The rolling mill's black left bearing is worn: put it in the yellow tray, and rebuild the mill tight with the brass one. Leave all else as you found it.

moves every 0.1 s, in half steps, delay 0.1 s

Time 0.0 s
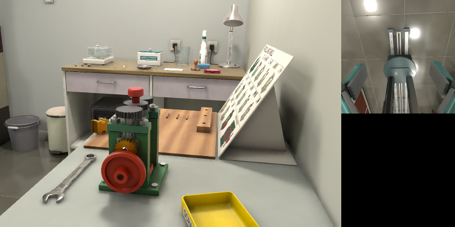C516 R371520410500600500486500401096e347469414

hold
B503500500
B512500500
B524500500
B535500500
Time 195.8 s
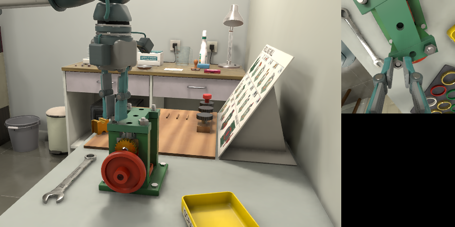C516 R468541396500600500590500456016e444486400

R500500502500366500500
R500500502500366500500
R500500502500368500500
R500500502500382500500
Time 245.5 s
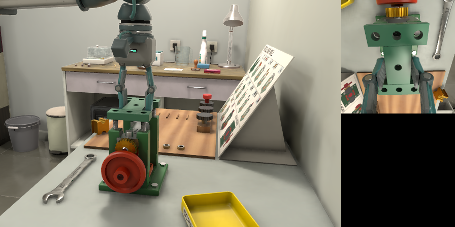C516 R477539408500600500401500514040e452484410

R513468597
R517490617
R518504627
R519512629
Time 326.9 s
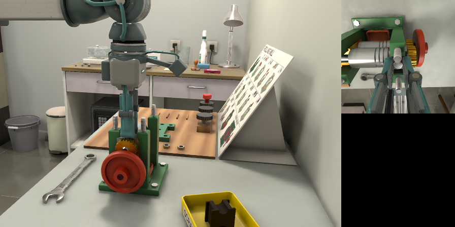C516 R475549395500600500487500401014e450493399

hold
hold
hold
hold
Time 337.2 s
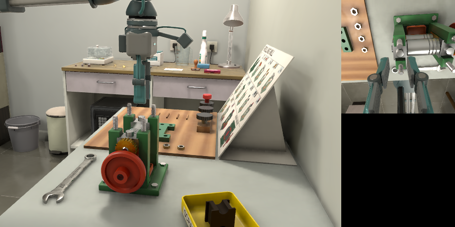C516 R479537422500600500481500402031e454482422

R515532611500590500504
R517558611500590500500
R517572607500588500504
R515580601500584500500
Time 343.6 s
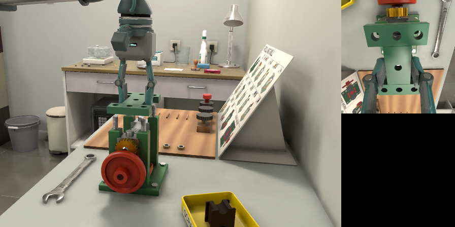C516 R477538408500600500401500514040e452483410

hold
R498498500
R498500500
R498504498
R500506500
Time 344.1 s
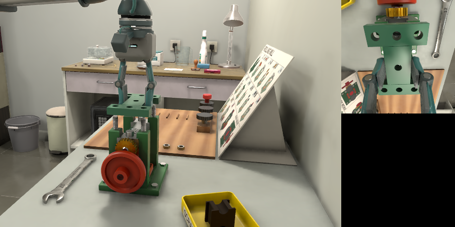C516 R477538408500600500401500514040e452483410

R500506500
R500506500
R500506500
R498508500
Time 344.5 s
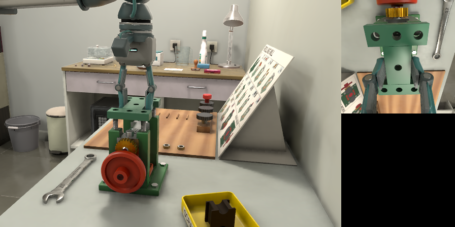C516 R477540408500600500401500514040e452485410

R498508500
R498508500
R500508500
R500508500
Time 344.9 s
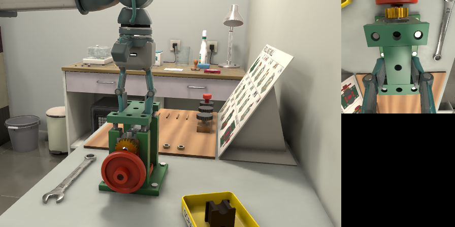C516 R477543408500600500401500514040e452487410

R500508500
R500508500
R498508500
R498508500
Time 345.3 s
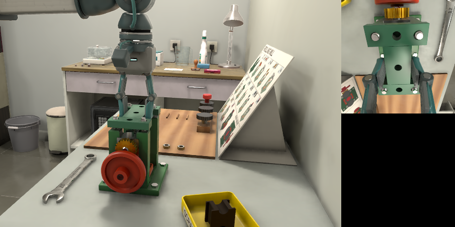C516 R477545408500600500401500514040e452489410

R498504500
R500500500
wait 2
R500500500500500500512
hold
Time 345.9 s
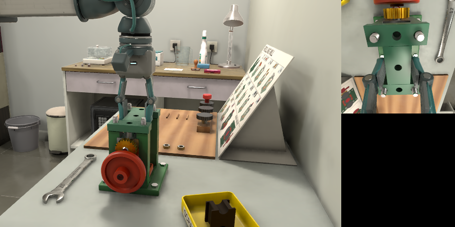C516 R477546408500600500401500514040e452490410

hold
hold
hold
hold
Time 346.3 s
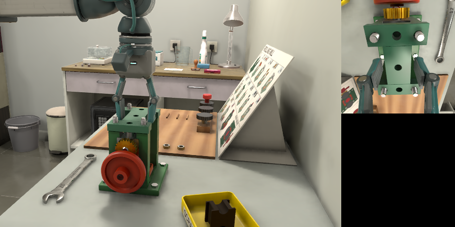C516 R477546408500600500401500514052e452490410

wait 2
R500486500
R500470500
R503444507500492500500
R512430518500480500494
R526442542500452500500
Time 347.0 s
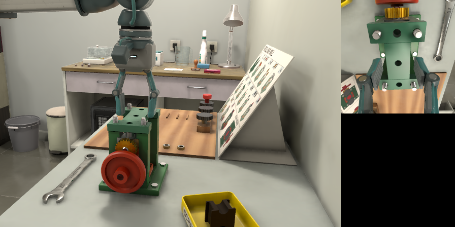C516 R477542408500600500401500513052e452486410

R544466567500424500488
R558490589500400500500
R564504600500388500495
R564522600500388500500
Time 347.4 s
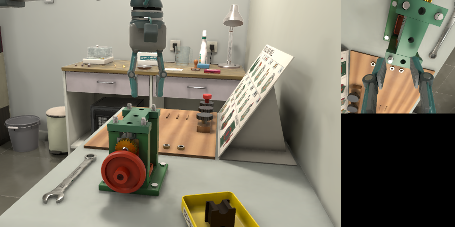C516 R484534418500600500403500474040e459480418

R559544593500394500497
R550572578500410500500
R541592563500426500500
R535606552500438500497
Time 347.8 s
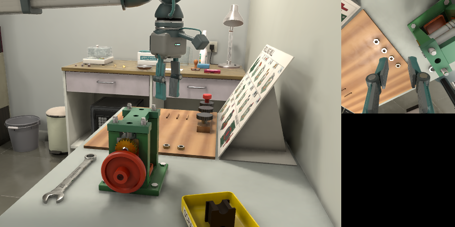C516 R494541434500600500437500422032e469485432

R530610549500446500495
R527606544500450500500
R524594538502456500500
R520572529502466500500
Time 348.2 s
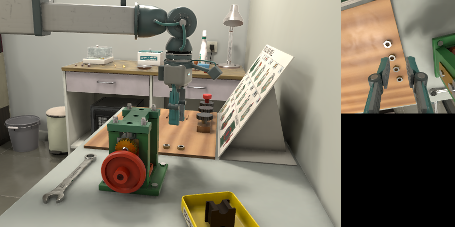C516 R500559443500600499468499405027e475502440

R514552520500476500500
R508528511500488500500
hold
hold
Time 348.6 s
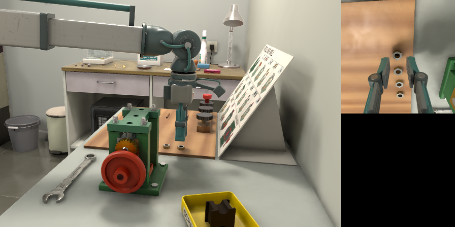C516 R503570447500600500485500401027e478511444

hold
R500512500500500500500
R500526500
R500536500500498500500
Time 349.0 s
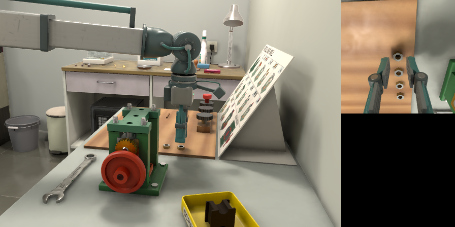C516 R503571447500600500485500401027e478512444

R500534500
R500524500
hold
hold
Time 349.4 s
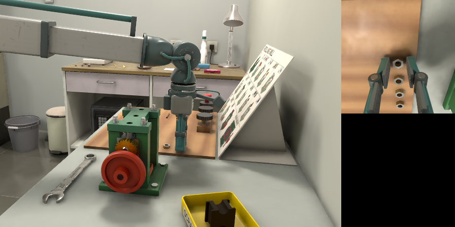C516 R503576447500600500486500401027e478517444

R500500500
R500500500500500500473
hold
hold
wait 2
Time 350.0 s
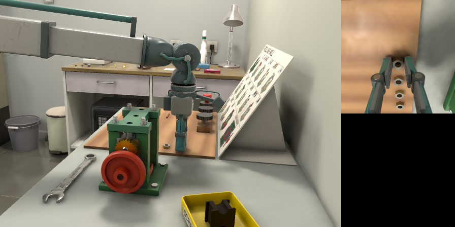C516 R503577447500600500486500401017e478517444

hold
hold
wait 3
R500484500
R500466498500498500500
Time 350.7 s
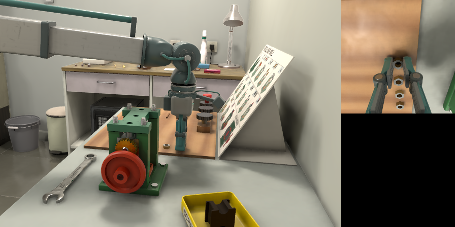C516 R503577447500600500486500401016e478517444

R497440493500492500500
R493422483500480500500
R487408466500458500500
R480398449500438500500
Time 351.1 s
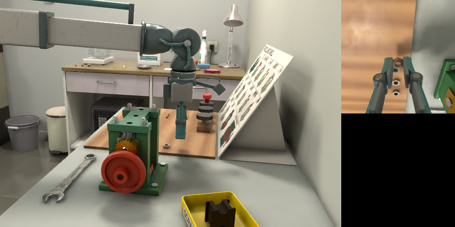C516 R502566445500600500493500400016e477510443

R475394436500422500500
R472394430500416500500
R471396424500410500500
R471402422500404500500
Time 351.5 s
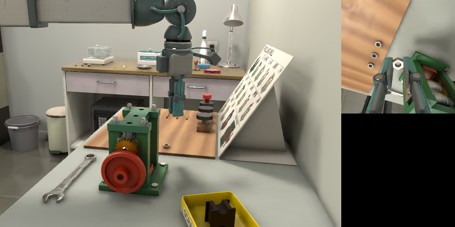C516 R498548434500600500538500407016e473494434

R466420411498394500500
R463438403498382500500
R459460396498374500500
R459474394500370502500
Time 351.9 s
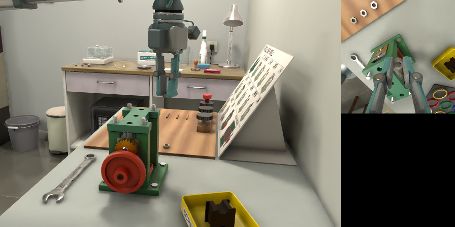C516 R492534419500600500586500449016e468481421

R459484396500374500500
R463488401500380500500
R468504417498398500500
R475520436498418500500
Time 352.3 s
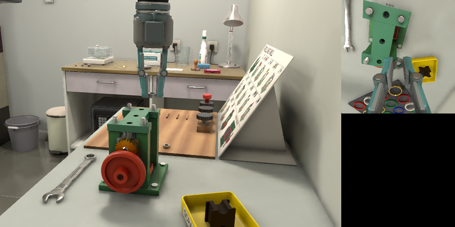C516 R485531401500600501598500520016e461477405

R484536460498450500500
R492538481500474500500
R497526494
R500514500
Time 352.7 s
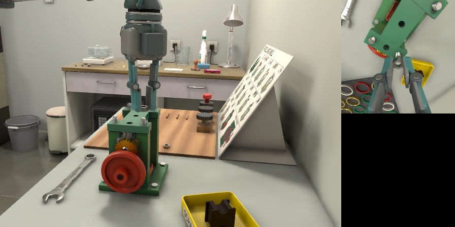C516 R482536394500600500588500548016e457481398

hold
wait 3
R500502500
R500506500
R500508500
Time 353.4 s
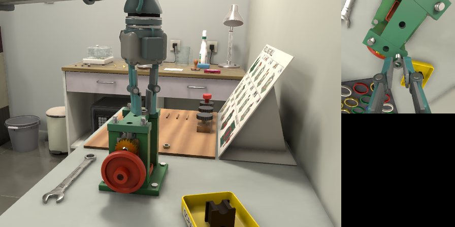C516 R482538394500600500587500548016e457483398

R500510500
R500510500
R500510500
R500510500
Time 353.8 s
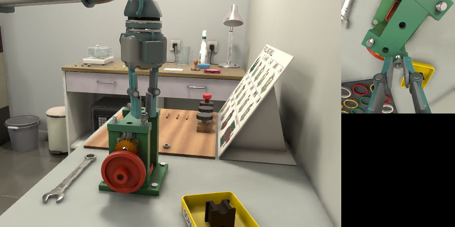C516 R482539394500600500588500548016e457484398

R500508500
R500506500
hold
hold
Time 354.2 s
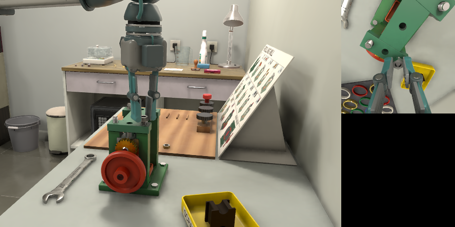C516 R482541394500600500588500548016e457486398

hold
R500502500500542500500
R500502500500584500500
R500502500500618500500
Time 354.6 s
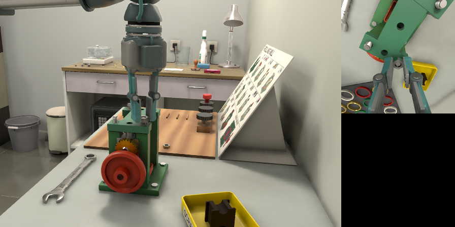C516 R482541394500600500593500537016e457486398

R500502500500630500500
R500502502500634500500
R500502502500636500500
R500502500500636500500
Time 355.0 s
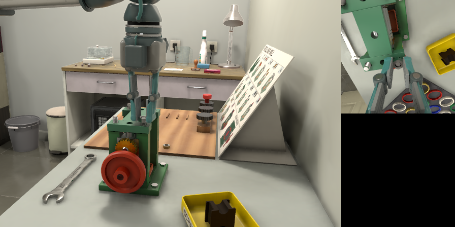C516 R482541394500600500593500463016e457486398

R502502500500638500500
R502502500500638500500
R502502500500638500500
R502502500500636500500
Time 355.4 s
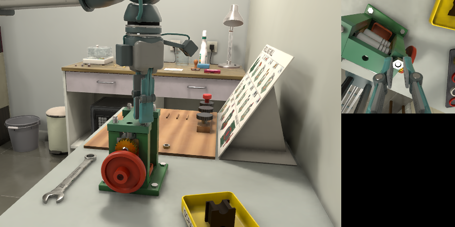C516 R482541394500600500536500407016e457486398

R502502500500636500500
R502500500500636500500
R502500500500638500500
R502500500500638500500
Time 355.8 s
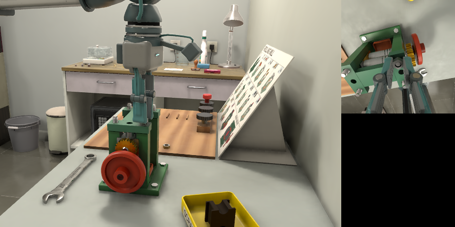C516 R482541394500600500457500410016e457486398

R502500500500638500500
R502500500500638500500
R502500500500638500500
R502500500500636500500
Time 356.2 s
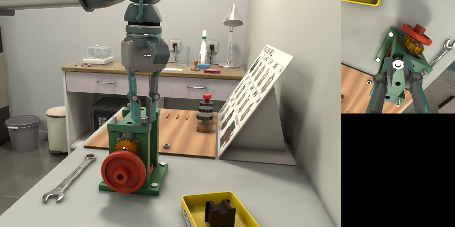C516 R482541394500600500404500471016e457486398

R502500500500636500500
R500500500498638500500
R500500500498638500500
R500500500500638500500
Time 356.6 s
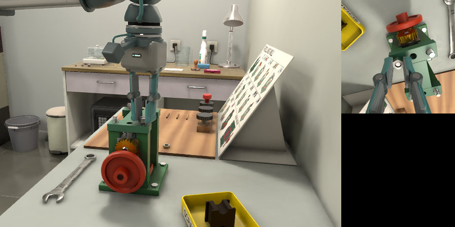C516 R482541394500600500413500550016e458486398

R500500500500634500500
R500500500500620500500
R500500500500600500510
R500500500500566500509
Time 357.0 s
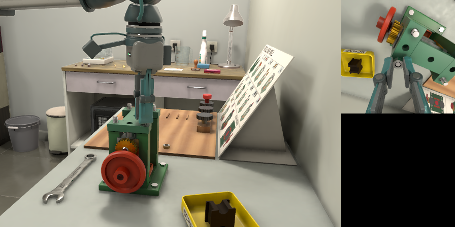C516 R482541394500600500472500596016e458486398

hold
hold
R500500500500496500500
R500500500500458500500
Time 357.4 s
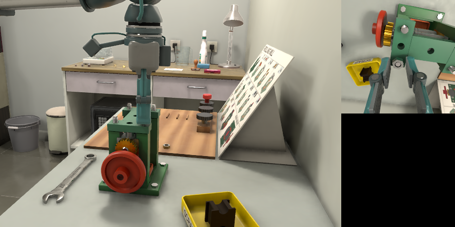C516 R482541394500600500493500600025e458486398

R500500500500418500500
R500500500500384500500
R500500500500368500500
R500500500500362500500
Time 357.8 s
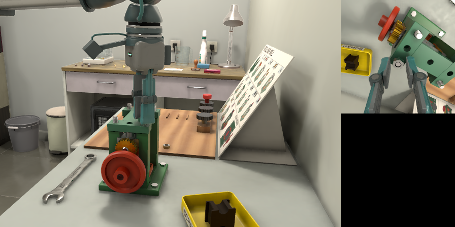C516 R482541394500600500447500585025e458486398

R500500500500362500500
R500500500500362500500
R500500500500360500500
R500500500500360500500
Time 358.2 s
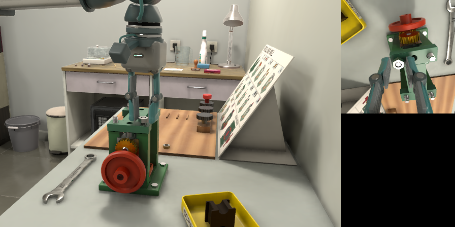C516 R482541394500600500402500519025e458486398

R500500500500360500500
R500500500500360500500
R500500500500360500500
R500500500500360500500
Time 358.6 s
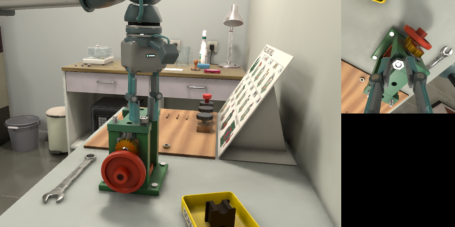C516 R482541394500600500420500440025e457486398

R500500500500362500500
R500500500500362500500
R500500500500360500500
R500500500500360500500
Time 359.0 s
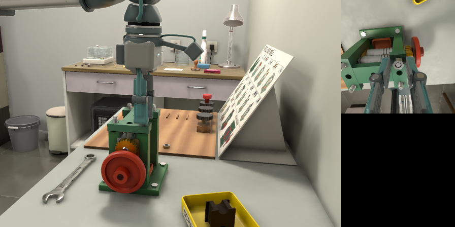C516 R482541394500600500491500400025e457486398

R500500500500360500500
R500500500500360500500
R500500500500360500500
R500500500500360500500
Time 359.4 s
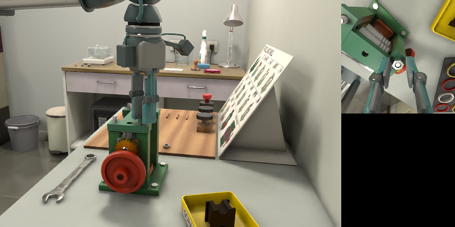C516 R482541394500600500568500427025e457486398

R500500500500362500500
R500500500500362500500
R500500500500364500500
R500500500500376500500
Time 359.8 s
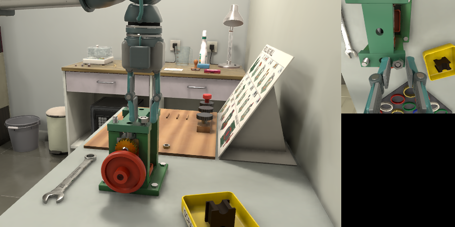C516 R482541394500600500600500500025e457486398

R500500500500396500500
R500500500500434500500
hold
R500500500500490500500
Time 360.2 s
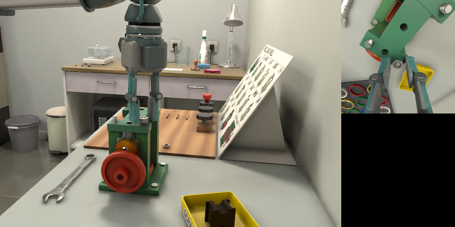C516 R482541394500600500584500554025e458486398

R500500500500498500475
hold
hold
hold
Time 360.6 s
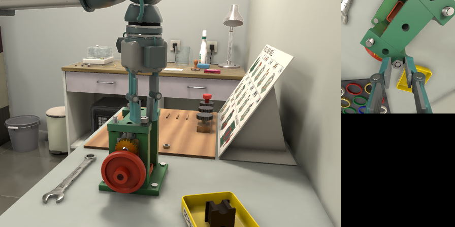C516 R482541394500600500583500556018e458486398

hold
hold
hold
hold
R500500500500542500500
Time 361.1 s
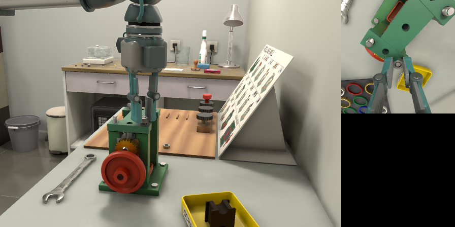C516 R482541394500600500583500555016e458486398

R500500500500584500500
R500500500500618500500
R500500500498632500500
R500500500498636500500
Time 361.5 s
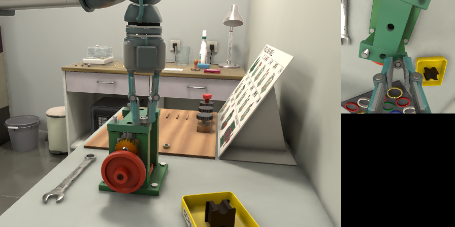C516 R482541394500600500599500510016e458486398

R500500500498638500500
R500500500500640500500
R500500500500640500500
R500500500500640500500
